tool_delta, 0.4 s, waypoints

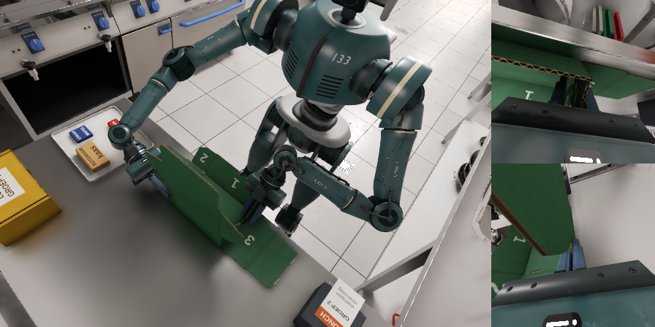R -125 742 439, 72 34 -61, -66 4 -75, 2. L 109 771 390, -37 82 -44, 76 -1 -65, 24. Base. Camera 806, 10 79 60, 99 -13 0

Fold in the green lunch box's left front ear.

R500500500500500500498 L473500518500500500496 B500500500
